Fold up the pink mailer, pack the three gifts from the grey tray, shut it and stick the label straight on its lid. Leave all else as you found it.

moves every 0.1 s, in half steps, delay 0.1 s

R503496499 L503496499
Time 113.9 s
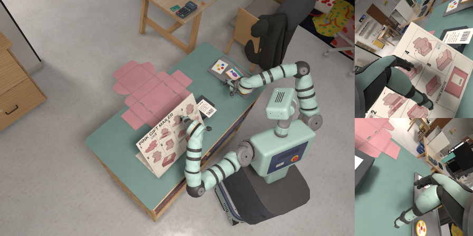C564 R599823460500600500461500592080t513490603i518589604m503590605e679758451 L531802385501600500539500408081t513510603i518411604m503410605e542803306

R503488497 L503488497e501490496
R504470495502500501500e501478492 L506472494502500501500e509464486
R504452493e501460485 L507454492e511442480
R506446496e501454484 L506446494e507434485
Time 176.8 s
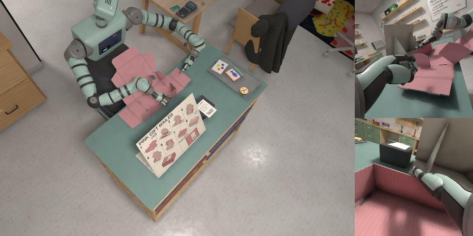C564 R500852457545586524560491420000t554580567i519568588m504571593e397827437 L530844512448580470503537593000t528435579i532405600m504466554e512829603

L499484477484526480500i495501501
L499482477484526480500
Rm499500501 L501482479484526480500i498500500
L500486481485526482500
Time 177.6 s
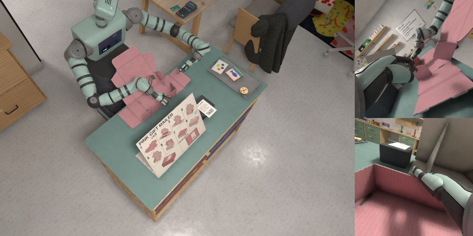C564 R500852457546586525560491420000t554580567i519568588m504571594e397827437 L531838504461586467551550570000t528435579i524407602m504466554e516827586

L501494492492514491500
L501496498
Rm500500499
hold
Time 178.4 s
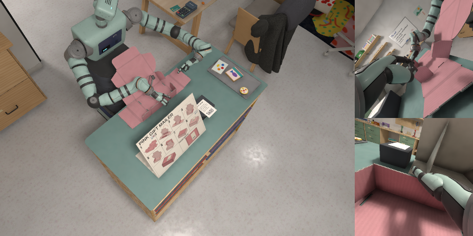C564 R500852457546586525560491420000t554580567i519568588m504570593e397827437 L532837503465587465559549564000t528435579i524407602m504466554e516826583

L521508551524454516500
Rm500501500 L521510556526448517500
L521510556526448517500
L522512554527446515500
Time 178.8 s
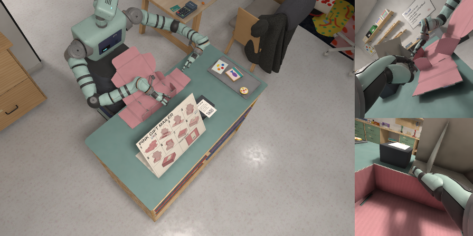C564 R500852457546586525560491420000t554580567i519568588m504570593e397827437 L536839513466589469529541586000t528435579i524407602m504466554e515826599

Rm500500501 L519514551528446511500
L509520537527450496500
L499530523529452482500
L490534511530454472500
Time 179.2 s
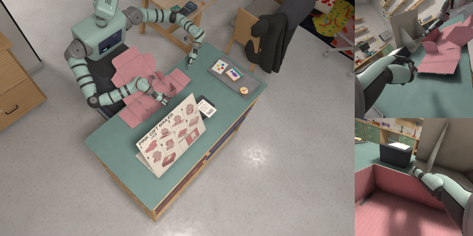C564 R500851457546586525560491420000t554580567i519568588m504571594e397827437 L540843524472593475489523597000t528435579i524407602m504466554e511820617

L486534504528460467500e499460523
L487528500522468472500e503480505
L494518500515478480500
L498508499508488490500
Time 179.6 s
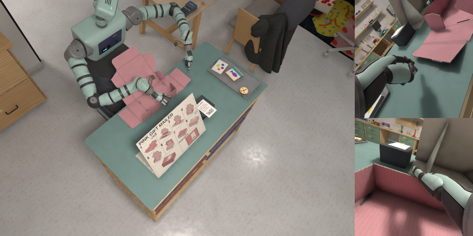C564 R500852457545586525560491420000t554580567i519568588m504571594e397828436 L538851527498600490463508593000t528435579i524407602m504466554e510812623

Rm500500499
hold
hold
hold
hold
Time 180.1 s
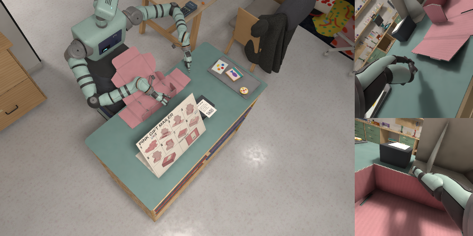C564 R500852457546586525560491420000t554580567i519568588m504571593e397828436 L538852527503600494459507591000t528435579i524407602m504466554e510812622

L501496498
Rm500499500
hold
hold
Rm500500501 L491514495500498500500
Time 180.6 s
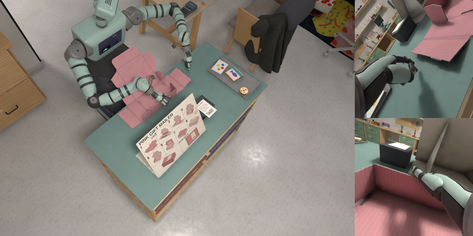C564 R500852457546586525560491420000t554580567i519568588m504570593e397828436 L538852527503600494459507591000t528435579i524407602m504466554e511811622

L484530492
L481526487500498500500
L480516485
L480506483
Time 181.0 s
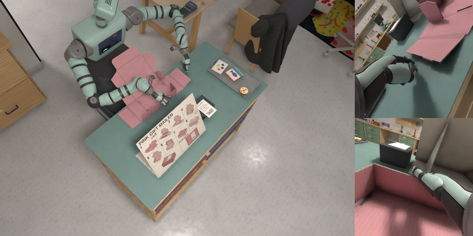C564 R500852457546586525560491420000t554580567i519568588m504570594e397828436 L535857525503600494457507590000t528435579i524407602m504466554e510815621

L484500484
L491500491
Rm500500499 L495500496499500502500
L501502498493502515500
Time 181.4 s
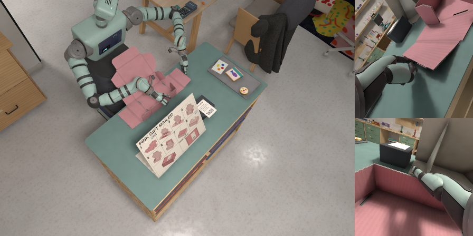C564 R500852457546586525560491420000t554580567i519568588m504570594e397828436 L532857523503600494457507590000t528435579i524407602m504466554e511817619

L503504499489502528500
Rm500501500 L502502501487502532500
L503500499485504533500
L503500499485504533500i500501500
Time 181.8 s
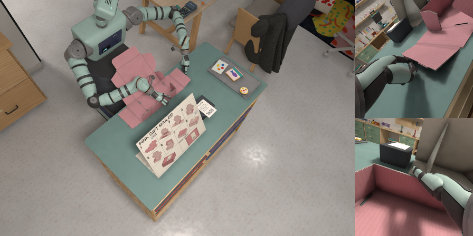C564 R500852457546586525560491420000t554580567i519568588m504571593e397828436 L532858522483597485458507590000t528435579i524407602m504466554e510817620

L501500498485502533500
L499498496485502533500
L499496496485502533500
L499492497485502533500
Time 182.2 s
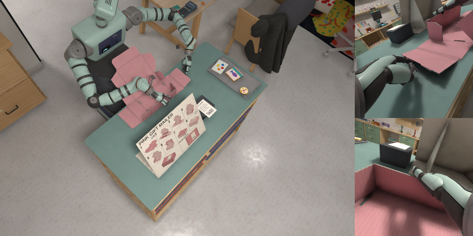C564 R500852457546586525560491420000t554580567i519568588m504571593e397828436 L531857522459588474458507590000t528435579i524408602m504466554e509821620

L497488497485504531500
L496484492485506525500
Rm500499501 L495480490486508516500
L496476488487516502500
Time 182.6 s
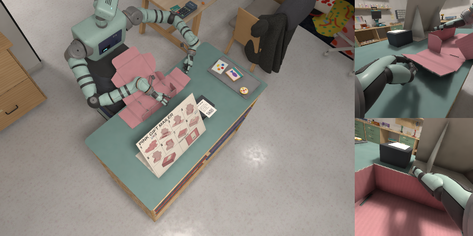C564 R500852457546586525560491420000t554580567i519568588m504571593e397828436 L530854520441574466459509591000t528435579i524408602m504466554e508826618

L496472486487522489500
L495474484485524482500
L494476481484526480500
Rm500500499 L494476479484526480500i501500500
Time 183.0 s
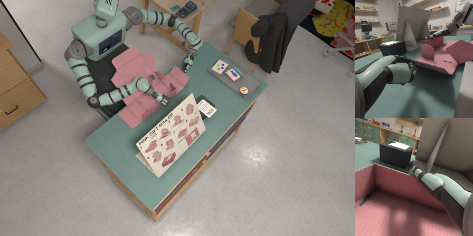C564 R500852457545586525560491420000t554580567i519568588m504570594e397827436 L530849517442575468476522594000t528435579i523408602m504466554e509829613

L494476479485526480500
L495478477485526480500
L495480477484526480500i502499500
L497482478484526480500i502499500
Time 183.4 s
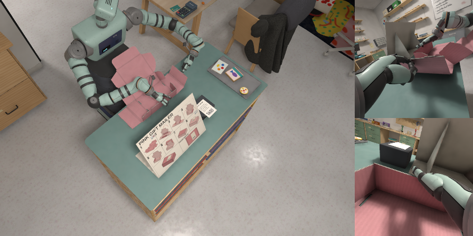C564 R500852456545586525560492421000t554580567i519568588m504570593e397827436 L529845513448580469499535594000t528435579i523410602m504466554e511831606

L497482478484526480500i502498500
Rm501501500 L497480478484526480500i502497499
L497482478484526480500
L497482478484528480500
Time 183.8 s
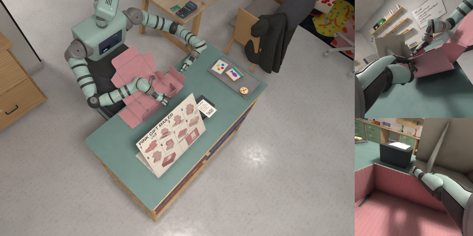C564 R500851456545586525560492421000t554580567i519568588m505571593e397827436 L529841508455583469523545586000t528435579i524410603m504466554e513831598

L500484481485526480500i501496499
Rm499500501 L502486482485526480500
Rm499499501 L502486482484526480500i501496498
L501488484485524482500
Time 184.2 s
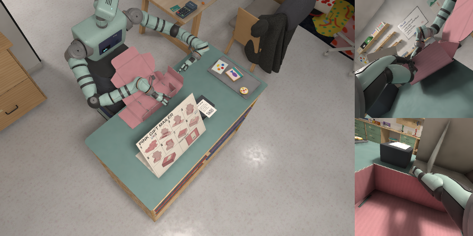C564 R500851457545586525560492421000t554580567i519568588m504571594e397827436 L530838504461586467547550573000t528435579i525407602m504466554e515829589

L503492486487522483500i500497498
L501494490493514489500i500498499
Rm500500499
hold
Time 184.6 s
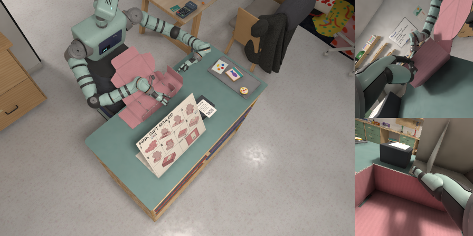C564 R500851457545586525560491420000t554580567i519568588m504571594e397827436 L530837502465587465561550561000t528435579i525406601m504466554e516827582

Li500499500
Li499501501
Lt500505507i498502501m500501504
Lt498522520i496503502m500500520
L499500497500500500500t492554526i497503502m500478544
Lt489562518i497503502m499450546
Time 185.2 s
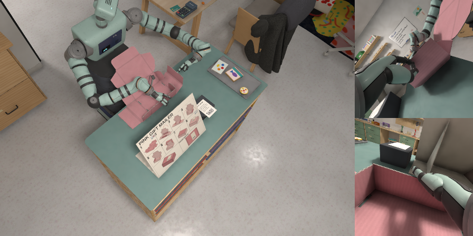C564 R500852457545586525560491420000t554580567i519568588m504571593e397828436 L530837502465587465561550561000t527441588i523409603m504468560e516827582

Lt489548506i497501501m499452529
Rm500500501 Lt491530497m499469507
Lt495515496i497499499m500483499
Li497498499
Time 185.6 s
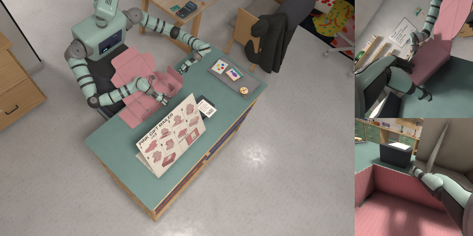C564 R500852457545586525560491420000t554580567i519568588m504571593e397828436 L530837502465587465561550561073t515502606i520413605m503420606e516827582

Lt499504499
Li500497499
Lm500497500
Rm500500499 L497496497t500493501i501502500m500502500
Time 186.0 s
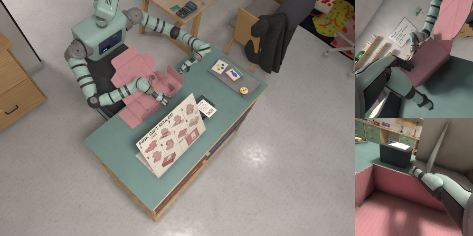C564 R500852457545586525560491420000t554580567i519568588m504571594e397828436 L530837502465587465561550561081t513511603i517413605m504412605e516827582

L482492492t500491502i500509501m500508500
L463486485501498498500t500492501i500511501m500511500
L451482482t500495500i500507499m500509500
L448480480t500496500
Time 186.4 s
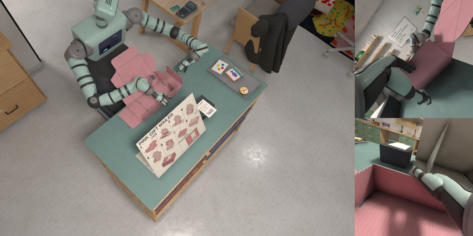C564 R500851457545586525560491420000t554580567i519568588m504571593e397828436 L525835500466587464561549562067t513502605i517424607m503422606e515828583

L448482474502498501500t500496500i500498499
L451488469i500499500m500501500
L454496466501500498500t500489500i500505500m500504499
L458500463t501481499i500511500m500507499
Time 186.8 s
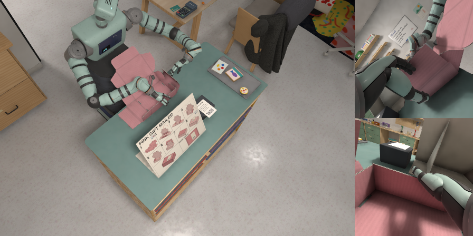C564 R500851457545586525560491420000t554580567i519568588m504571593e397828436 L514831494466587465560548563060t513498605i517425606m503425605e514830582

L463506460503500499500t501481498i500512499
Rm499500501 L467514461t500507500i501494500m500496501
L469522466i501488500m500494501
L472524472501500498500i501488499m500494500
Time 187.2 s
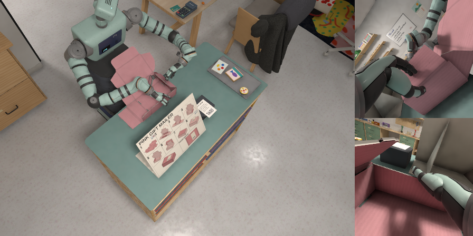C564 R500852457545586525560491420000t554580567i519568588m504571593e397828436 L506834486467588466561547564045t513487605i518432606m503428605e513832577

Rm500499500 L477528475503500497500i500491499m500496500
L483528482i500499500m500495501
Rm501499500 L496520494i500502501
L510510508
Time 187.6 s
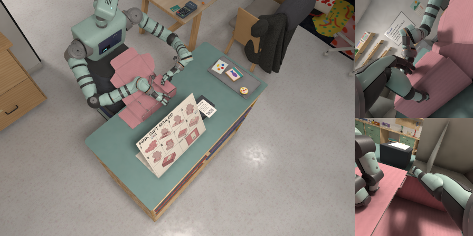C564 R500852457545586525560491420000t554580567i519568588m503570594e397828436 L502839482468589467562546564061t513496605i518422605m503423605e511835573

L516506514i500502500
Rm500500499 L518506516i500503500m500504500
L513506511i500505500m500506500
Rm500501499 Li499506500m500509500
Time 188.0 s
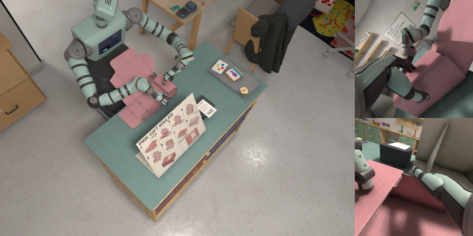C564 R500852457545586525560491420000t554580567i519568588m504570593e397828437 L505840484468589467561546564065t513496605i518420605m503417605e511836575

Rm500501500 Li499507501m500511500
Li499508501m500512500
R501516503 Li500508500m500513499
R502502501507496498500 Li500509500m500514499
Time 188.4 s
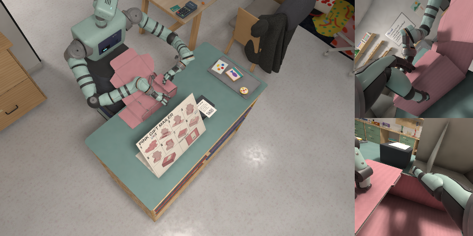C564 R500852457545586525560491420000t554580567i519568588m504571593e397828437 L505840484468589466561547564064t513496605i518421605m503418605e511836575

R502484501507494498500 Li500509500m501515499
R503458499505494497500e500470487 Li500509501m500515500
R497436495501492498500 Lm500513500
R471428486494482500500 Lm500508499
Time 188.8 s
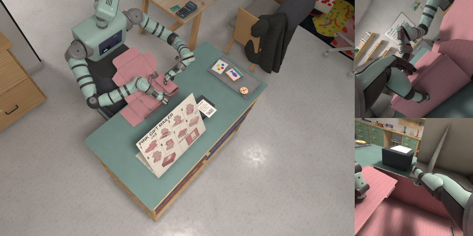C564 R500846456544585528563493423000t554580567i519568588m504571593e397824435 L506841484468589467561546564055t513496605i518429605m504428605e511836576

R439434473487468502500 Li500501500m500506499
R411452462480456502500m500499500 Li500499500m500504500
R394470456474446502500 Li500498500m500502500
R384478455472442503500 Li500497500m500501500
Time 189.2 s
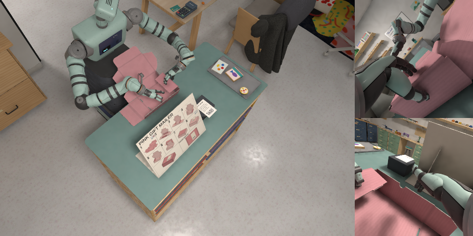C564 R486834450536589528581485444000t554580567i519568588m504571593e385814427 L505840484468589467562546564053t513496605i518430606m503431605e511836576

R384480455472440503500 Li500496500m500499500
R384480455472440503500 Li500496500
R384482457474442502500 Lm500498501
R380488466476440496500 Lm500497501
